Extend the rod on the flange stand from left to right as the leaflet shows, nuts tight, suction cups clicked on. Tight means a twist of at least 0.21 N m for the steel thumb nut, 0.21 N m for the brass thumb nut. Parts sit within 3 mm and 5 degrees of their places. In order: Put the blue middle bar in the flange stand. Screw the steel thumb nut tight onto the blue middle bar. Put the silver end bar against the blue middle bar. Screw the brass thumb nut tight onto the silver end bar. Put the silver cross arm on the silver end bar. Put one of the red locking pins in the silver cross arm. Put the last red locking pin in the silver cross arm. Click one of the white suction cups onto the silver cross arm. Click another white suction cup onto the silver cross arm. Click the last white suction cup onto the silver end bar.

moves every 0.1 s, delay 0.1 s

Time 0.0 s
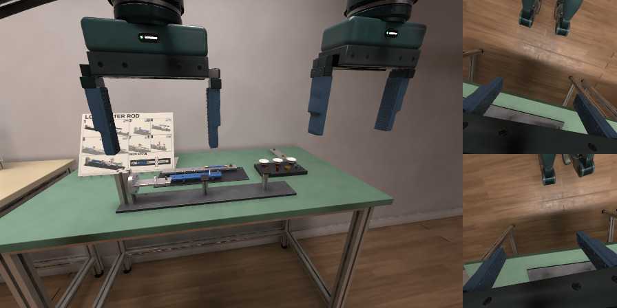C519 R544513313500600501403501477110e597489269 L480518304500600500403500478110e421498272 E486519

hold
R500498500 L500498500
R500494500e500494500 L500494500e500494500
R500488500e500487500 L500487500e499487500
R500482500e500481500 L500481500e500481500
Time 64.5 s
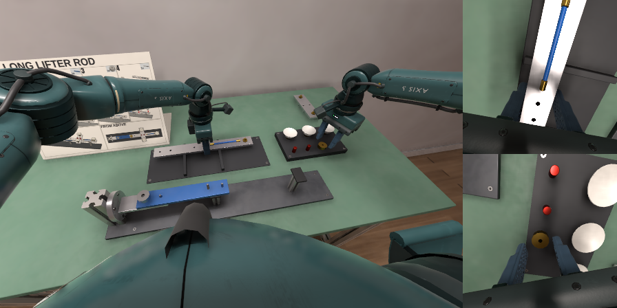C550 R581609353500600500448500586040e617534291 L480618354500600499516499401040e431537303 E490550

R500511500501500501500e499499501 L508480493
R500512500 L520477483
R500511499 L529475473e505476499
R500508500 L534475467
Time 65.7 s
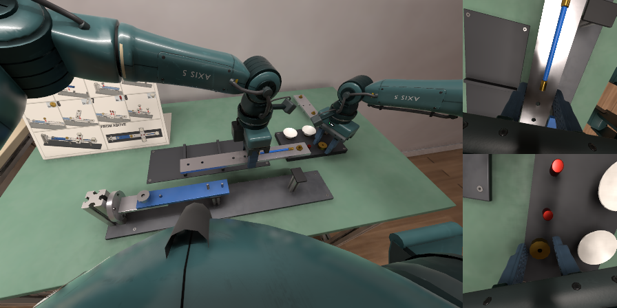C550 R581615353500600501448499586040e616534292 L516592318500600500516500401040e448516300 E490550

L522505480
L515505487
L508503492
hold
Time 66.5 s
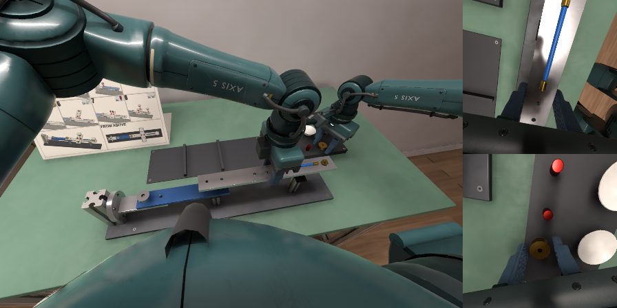C550 R581615353500600501448499586040e616534292 L525594310500600500516500401040e454516300 E490550

L500503501
L500504501
L500505501
L500504500
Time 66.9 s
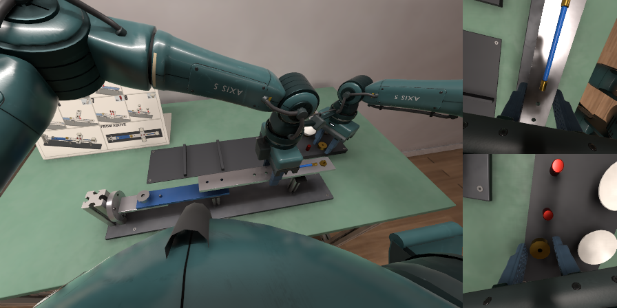C550 R581615353500600501448499586040e616534292 L525596310500600500516500401040e454518300 E490550

L500504499
L500504500
L500504500
L500504500
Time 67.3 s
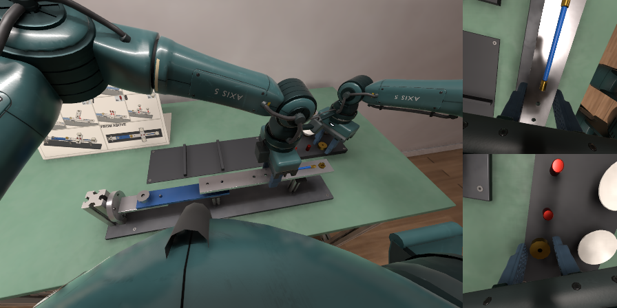C550 R581615353500600501448499586040e616534292 L525598310500600500516500401040e454519300 E490550

L500505500
L500505500
L500504500
L500504500
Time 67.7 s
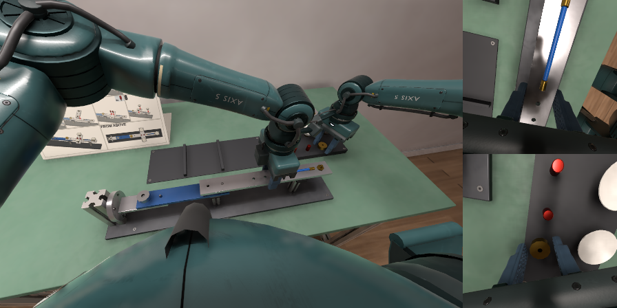C550 R581615353500600501448499586040e616534292 L525601310500600500516500401040e455520300 E490550

L500503500
hold
hold
R500500500500500500460 L500501500500500500517
hold
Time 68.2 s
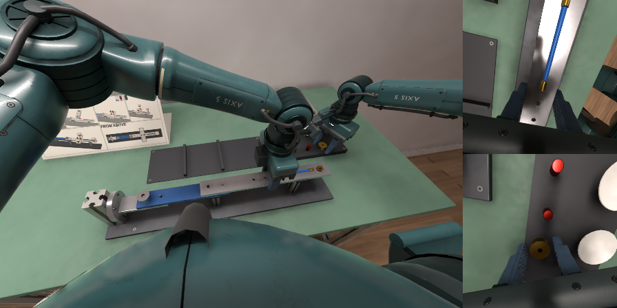C550 R581615353500600501448499586037e616534293 L525601310500600500516500401040e455521301 E490550

hold
hold
hold
hold
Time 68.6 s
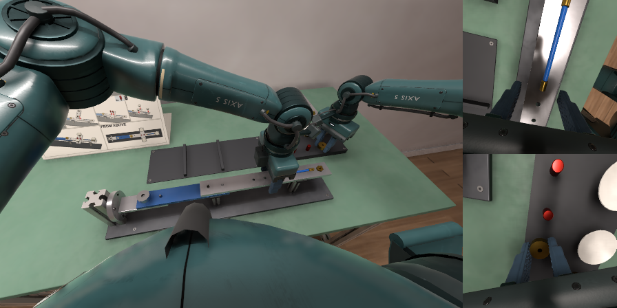C550 R581615353500600501448499586026e616534293 L525602310500600500516500401057e455521301 E490550

R500496500500499500500 L500497500
R499488499500497500500 L500491500
R492481496500491500500 L498485500500499500500
R482476491500482500500 L495482500500497500500
R470478485499475500500 L483483500500494500500e483483497
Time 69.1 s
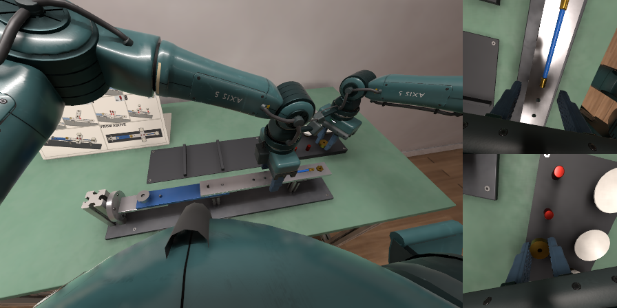C550 R577608351499600501437499577026e617532291 L524596310500600500518500402057e453518300 E490550

R460483480499471500500 L466486499500490500500
R454487477500470500500 L452489499500486500500
R452489476500470500500 L446491500500485500500
R453489476499469500500 L445492500500484500500
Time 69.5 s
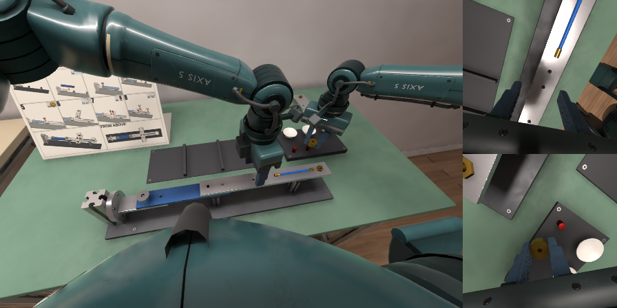C550 R561602344500600501412499548026e614530295 L509591310500600500533500406057e436510298 E490550

R453490476499469500500e480490519 L444491499499484500500
R453490476500470500500e477489520 L444491499499484500500
R453489476500470500500e473490521 L444492499500484501500
R453489476500469500500e471492521 L444491500500484501500
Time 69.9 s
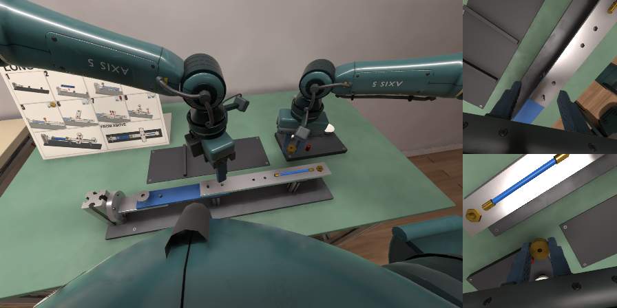C550 R538598333501600500400501498026e604526304 L482587310501600500557500418057e414505291 E490550

R453489476499469501500e467492521 L444491500500484500500
R453490476499470501500 L444491499499484500500
R453490476500470500500 L444491499499485501500
R453490476500470500500 L444492499500485501500e463501464
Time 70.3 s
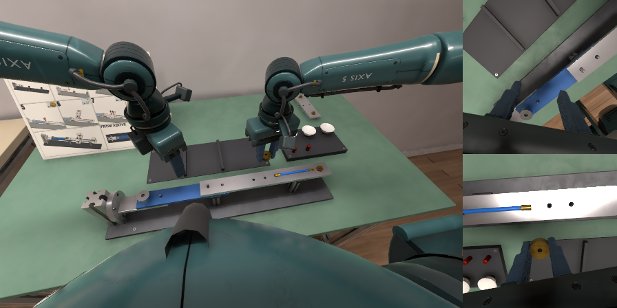C550 R519594324500600500409500458026e589523313 L461584310501600500573499432057e394505277 E490550

R453489477500469500500 L444492499500484501500e466502462
R453490477500469501500 L444491499500484501500e469506462
R454492477500470501500 L444491499500484501500e472509462
R458496479500473500500 L444491499500484500500
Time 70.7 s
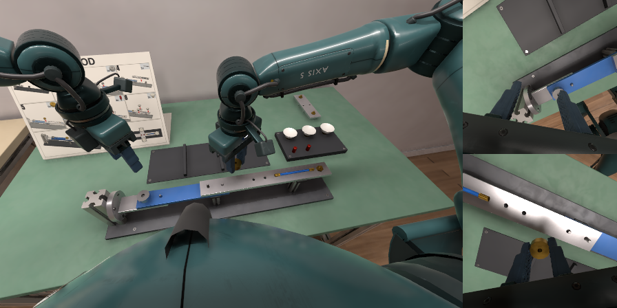C550 R499589314501600501438501422026e569520319 L437580310500600500587500451057e379507260 E490550

R465501482500478500500 L445491499499484500500e476521466
R474504487500483501500 L444491500499484501500
R483504492500489501500 L444492500499485501500
R490502496500494501500 L449492499500486501500
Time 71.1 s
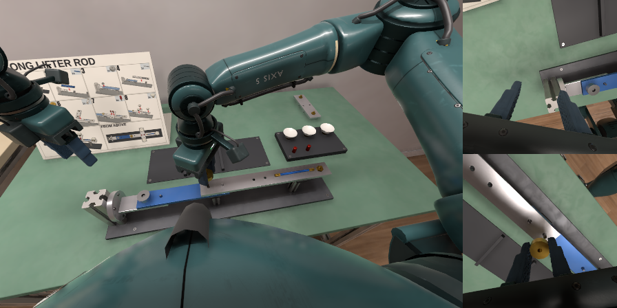C550 R484590307501600501465501406026e556522320 L410576310501600500597499475057e371516246 E490550

R496501498 L457493499500488501500
L467494500500491501500
R501500501500500500500 L478496501500493501500
L488498501
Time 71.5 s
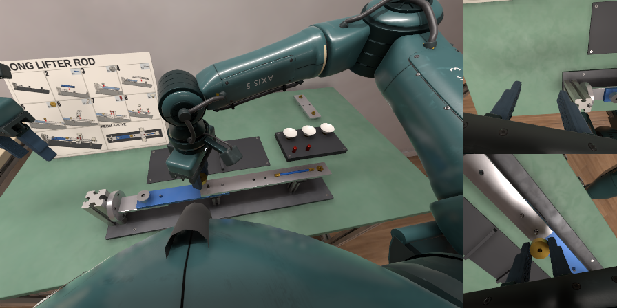C550 R483590307500600501467501405026e555522320 L395573310500600500600500490057e368519240 E490550

L495499500
hold
hold
hold
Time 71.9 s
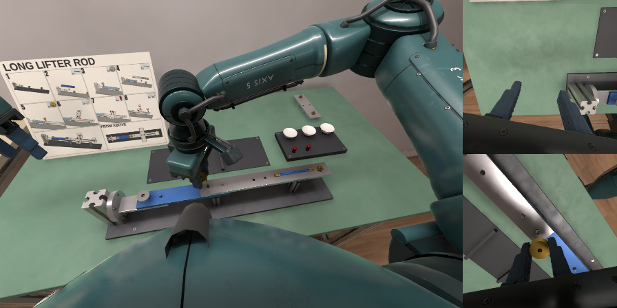C550 R483590307500600501467501405026e555522320 L394573310500600500600500491057e368520240 E490550

R501500499
R503500499
R504500499
R505500499
R505500499
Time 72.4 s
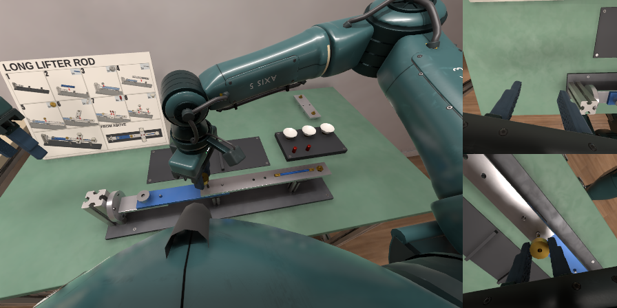C550 R485590306500600501467501405026e557522320 L394573310500600500600500491057e368520240 E490550

R505500499
R504502499
R503503499
R502505499
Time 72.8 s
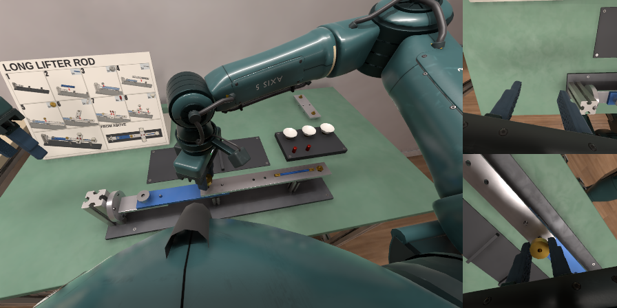C550 R486591306500600501467501405026e558522320 L394573310500600500600500491057e368520240 E490550

R501505499
R500505500
R500505500
R500505500
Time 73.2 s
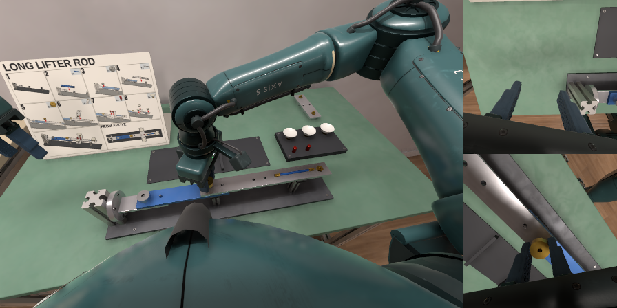C550 R487593306500600501467501405026e558523321 L394573310500600500600500491057e368520240 E490550

R500505500
R500504500
hold
hold
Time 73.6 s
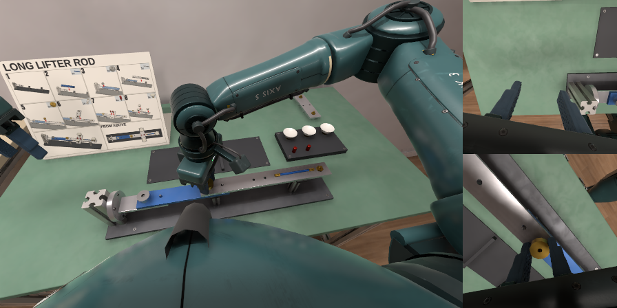C550 R487595306500600501467501405026e558524321 L394573310500600500600500491057e368520240 E490550

R500500500500521500500e498494499
R500500500500543499500
R500500500500551500500
R500500500500551500500
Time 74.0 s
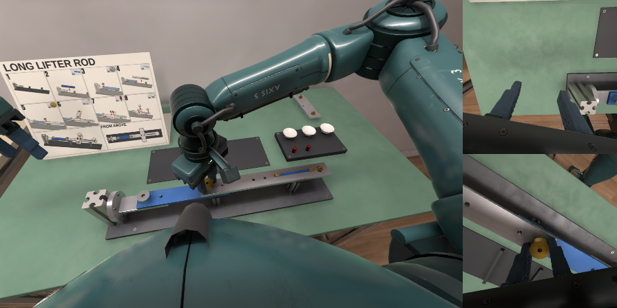C550 R487595306500600501420501440026e557523321 L394573310500600500600500491057e368520240 E490550

R500500500500551500500e499495499
R500500500500552500500
R500500500500552500500
R500500500500552500500e498492498
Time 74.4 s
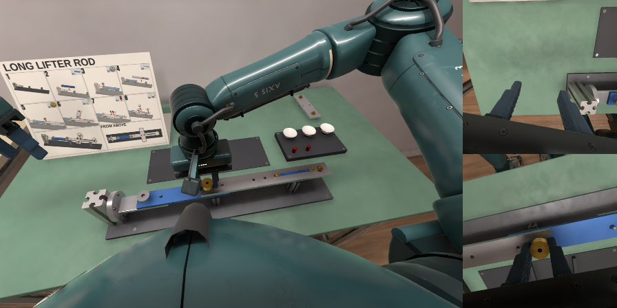C550 R487595306500600501401500512026e557521320 L394573310500600500600500491057e368520240 E490550

R500500500500551500500
R500500500500551500500
R500500500500552500500
R500500500500552500500
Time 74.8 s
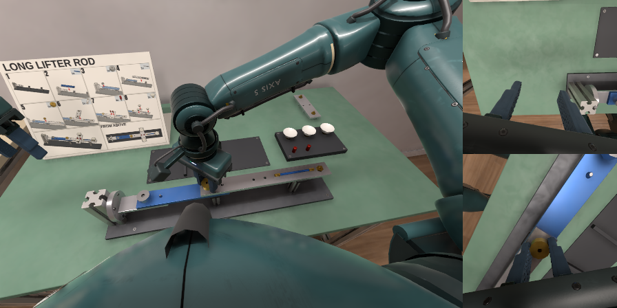C550 R487595306500600501430499571026e556518320 L394573310500600500600500491057e368520240 E490550

R500500500500552500500e498492498
R500500500500552500500
R500501500500551500500
R500501500500551500500
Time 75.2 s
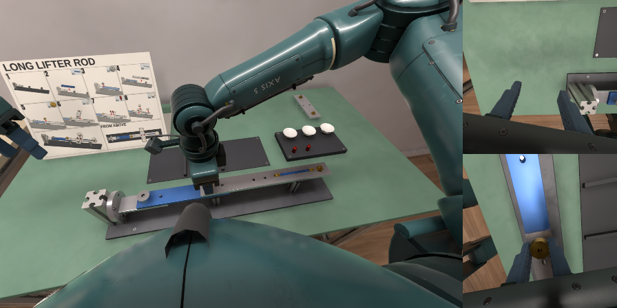C550 R487595306500600501499499600026e555515319 L394573310500600500600500491057e368520240 E490550

R500501500500552500500e497491497
R500501500500552500500
R501501500500552500500 L500500500
R501501500500552500500
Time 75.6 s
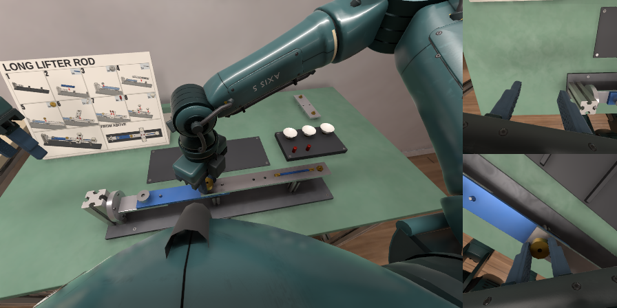C550 R487595306500600501569499572026e554512318 L394573310500600500600500491057e368520240 E490550

R501501500500552500500e495489496
R501501500500552500500
R501501500500552500500
R501501500500552499500
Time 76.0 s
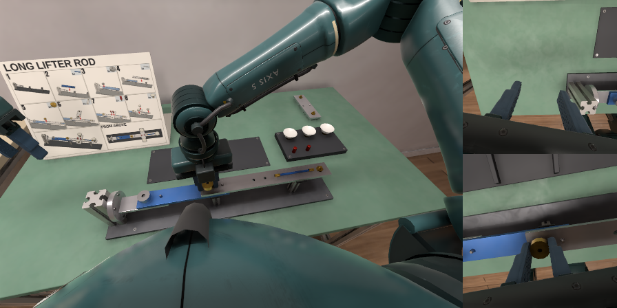C550 R486595306500600501600500503026e553508316 L394573310500600500600500491057e368520240 E490550

R501501501500552499500
R501501501500551500500
R501501501500551499500e493487493
R502501500500548499500
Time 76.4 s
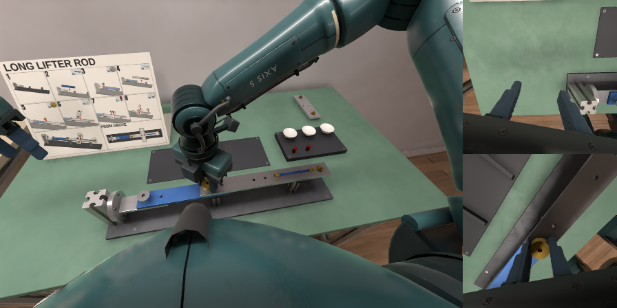C550 R486595306500600501568501427026e550503314 L394573310500600500600500491057e368520240 E490550

R502501500500531500500
hold
R502501501500502499500
hold
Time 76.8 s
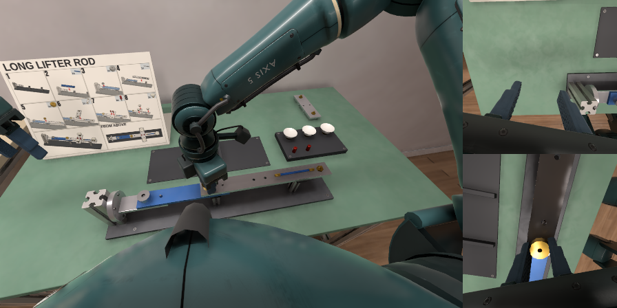C550 R486595306500600501553501415026e549501313 L394573310500600500600500491057e368520240 E490550

hold
R500500500500500500500
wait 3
R500500500500500500514
R500500500500500500511
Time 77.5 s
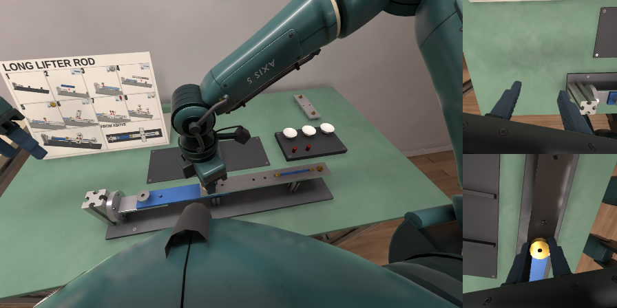C550 R486595306500600501553501415026e549501313 L394573310500600500600500491057e368520240 E490550

hold
hold
R500500500500498500500
R501501500500481500500
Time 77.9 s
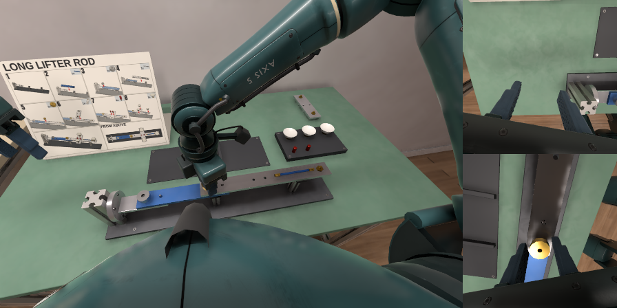C550 R486595306500600501553501415037e549501313 L394573310500600500600500491057e368520240 E490550

R501501500500461500500
R501501500500450500500
R500500501500448500500
R500500500500447500500
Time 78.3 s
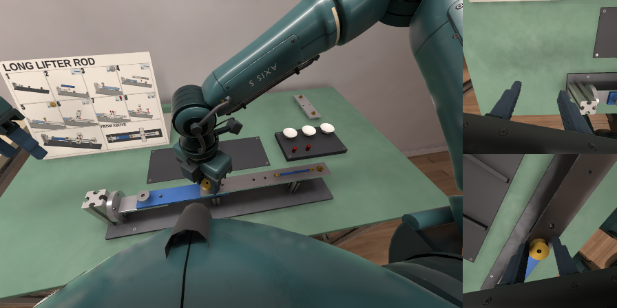C550 R487595306500600501594500466037e552506315 L394573310500600500600500491057e368520240 E490550

R500500500500447500500
R500500500500448500500
R500500500500448500500e503507503
R499500500500447500500
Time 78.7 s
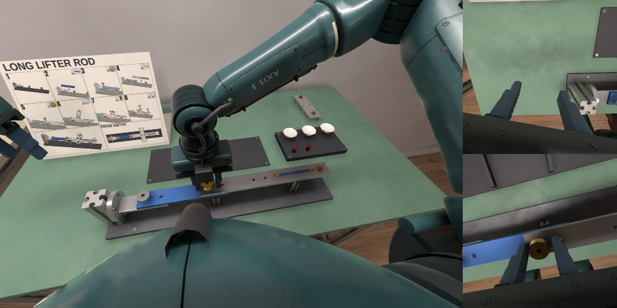C550 R487595306500600501591499542037e554510317 L394573310500600500600500491057e368520240 E490550

R500500500500447500500
R500500500500447500500
R500500500500447500500
R499500500500448500500e502506502
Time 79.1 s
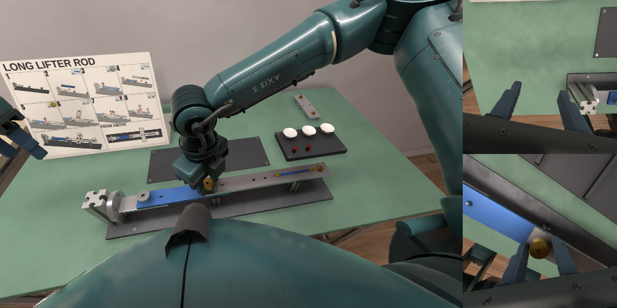C550 R487595306500600501533499594037e555514318 L394573310500600500600500491057e368520240 E490550

R500500500500448500500
R500500500499447500500
R500500500499447500500
R500500500500447500500e500505501
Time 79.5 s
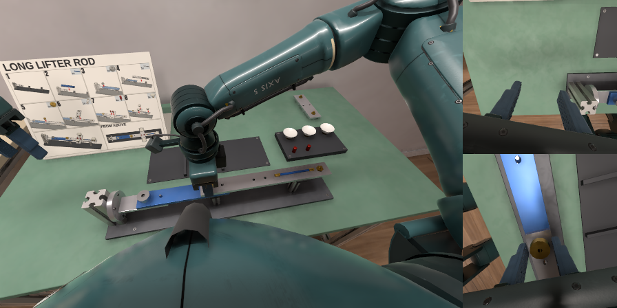C550 R487595306500600501457500590037e556517319 L394573310500600500600500491057e368520240 E490550

R500500499500447500500
R500500500500447500500
R500500500500448500500
R500500500500448500500e501504501
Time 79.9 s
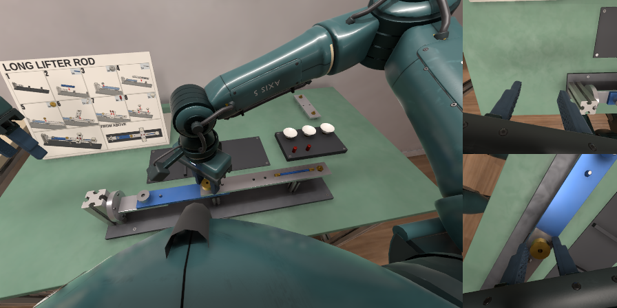C550 R487595306500600501406500533037e557520320 L394573310500600500600500491057e368520240 E490550

R500500500500447500500
R500500500500447500500
R500500500500448500500
R500500500500448500500e501504501
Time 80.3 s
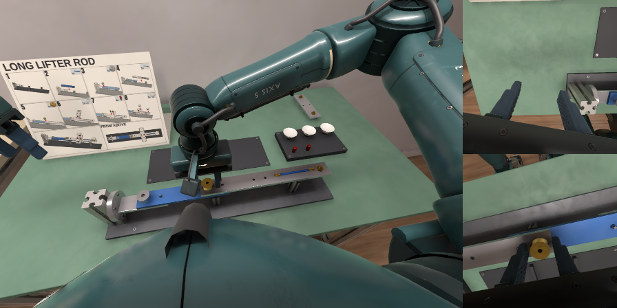C550 R487595306500600501410501457037e557522320 L394573310500600500600500491057e368520240 E490550

R500500500500447500500
R500500500500447500500
R500500500500449500500
R500500500500465500500e500501500
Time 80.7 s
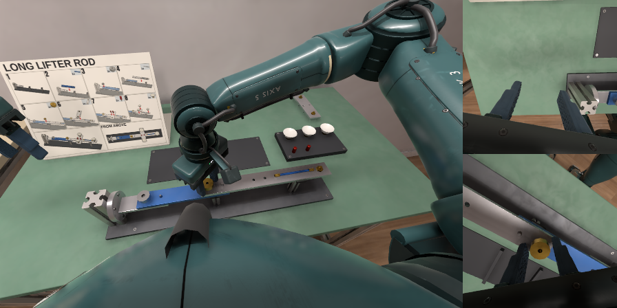C550 R487595306500600501466501406037e558525321 L394573310500600500600500491057e368520240 E490550

R500500500500485499500
hold
hold
R500500500500501500463
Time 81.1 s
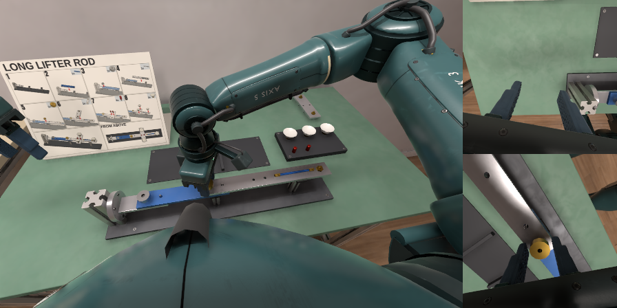C550 R487595306501600501479501402037e557524321 L394573310500600500600500491057e368520240 E490550

hold
hold
hold
R500500500500501500500
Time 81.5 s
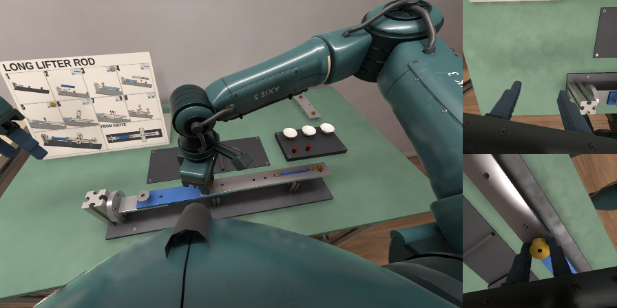C550 R487595306501600501478501402026e557524321 L394573310500600500600500491057e368520240 E490550

R500500500500518500500
R500501500500539500500
R500501500500550500500e499495499
R500501500500552500500
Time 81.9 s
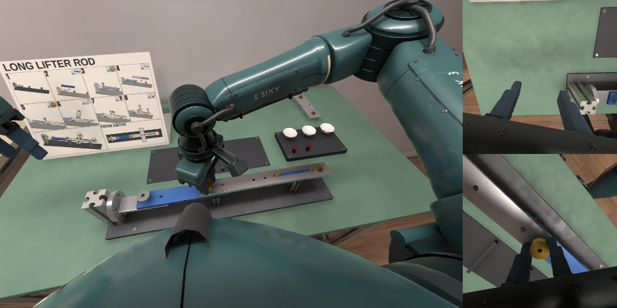C550 R487595306501600501436501423026e557523321 L394573310500600500600500491057e368520240 E490550

R500501500500553500500
R500501500501553500500
R500501500501553500500e499493499
R500501500500552500500
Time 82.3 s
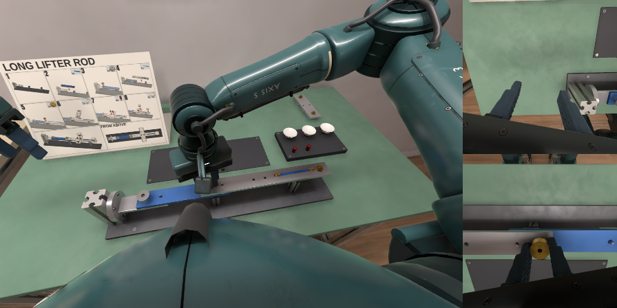C550 R487595306500600501400501491026e557521320 L394573310500600500600500491057e368520240 E490550

R500501500500552500500
R500501500501553500500
R500501500501553500500e497493498
R500501500500553500500
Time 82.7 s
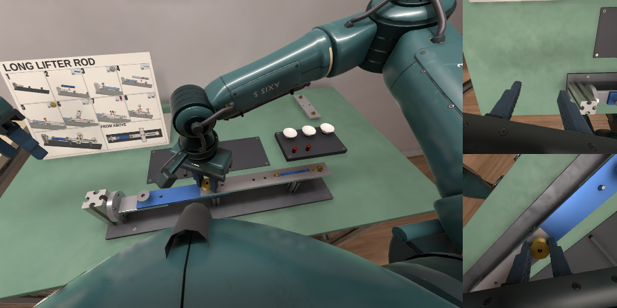C550 R486595306500600501423500564026e556519320 L394573310500600500600500491057e368520240 E490550

R500501500500553500500
R500501500501553500500e497492498
R500501500500553500500
R500501500500553500500
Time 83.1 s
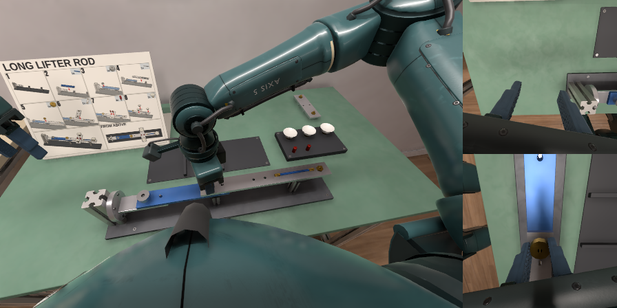C550 R486595306500600501482499598026e555516319 L394573310500600500600500491057e368520240 E490550

R500501500501552499500
R500501500500553499500e495490497
R500501500500553500500
R500501500501553500500
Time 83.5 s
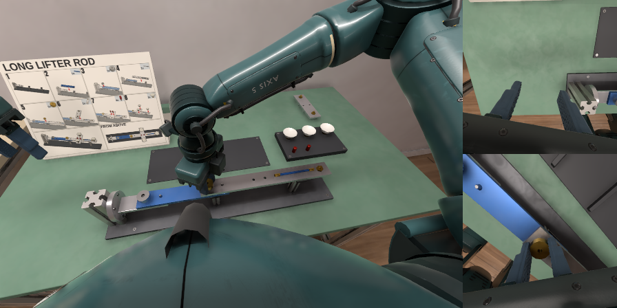C550 R486595306500600501557499582026e554512318 L394573310500600500600500491057e368520240 E490550

R500502500500553500500
R500502500500553500500
R500502500501553499500e494490496
R500502500500553499500
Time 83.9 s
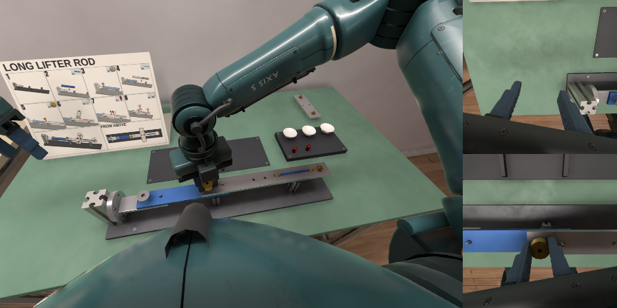C550 R486595306500600501600500508026e553509317 L394573310500600500600500491057e368520240 E490550

R500502500500553500500
R500502500501552499500e492487494
R500502500500553499500
R500502500500552500500
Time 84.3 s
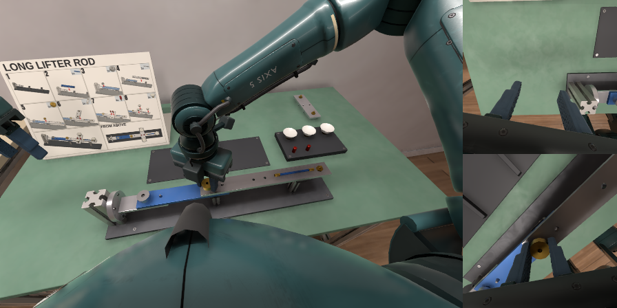C550 R486595306500600501582500443026e550504314 L394573310500600500600500491057e368520240 E490550

R500502500500535500500
R500502500500514499500
hold
hold
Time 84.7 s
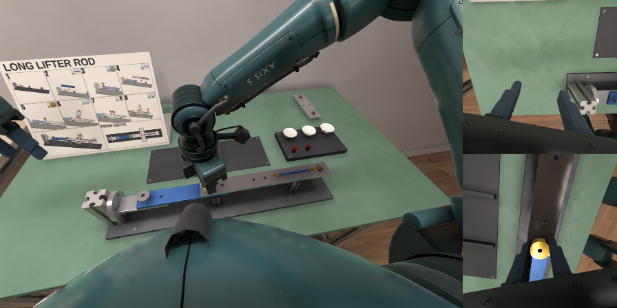C550 R486595306500600501552501415026e549502313 L394573310500600500600500491057e368520240 E490550

R500500500500500500500
hold
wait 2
R500500500500500500515
R500500500500500500511
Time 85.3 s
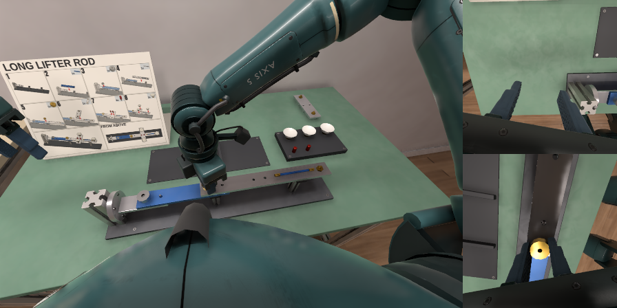C550 R486595306500600501552501414032e549502313 L394573310500600500600500491057e368520240 E490550

hold
hold
R500500500500494500500
R500501500500475500500
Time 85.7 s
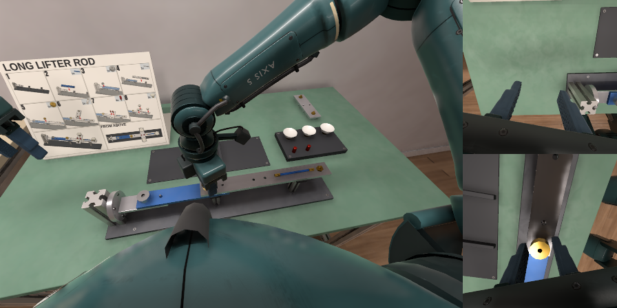C550 R486595306500600501555501416037e549502313 L394573310500600500600500491057e368520240 E490550

R500502500500457500500
R500501500500449500500
R500500500500448500500
R500500500500447500500
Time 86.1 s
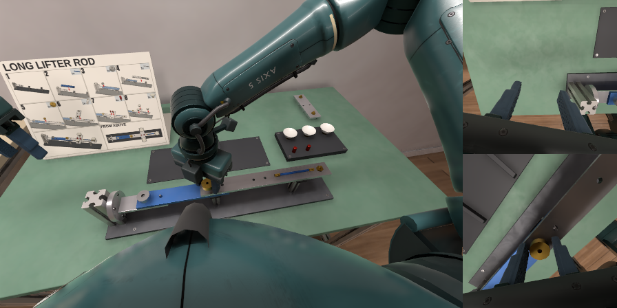C550 R486596306501600501596500471037e552507316 L394573310500600500600500491057e368520240 E490550

R500500500499447500500
R500500501500448500500
R500500501500448500500e502506502
R500500500500447500500
